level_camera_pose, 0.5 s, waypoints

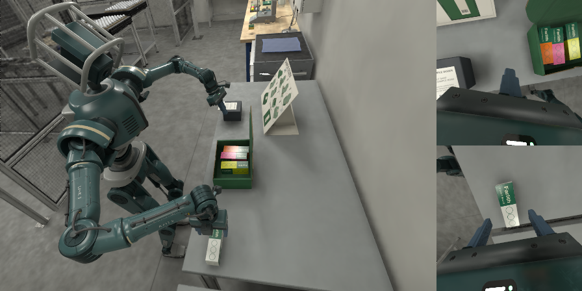R -98 701 304, -1 100 0, 99 1 -12, 78. L -37 652 924, 36 92 -18, -49 2 -87, 0. Base. Camera 1701, -8 69 72, 99 11 0
R476675326499600500599501488078 L491663481536592482451502413000 B500500500

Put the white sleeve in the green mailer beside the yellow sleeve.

R475690325499600500599501487078 L491663481535592482451501413000
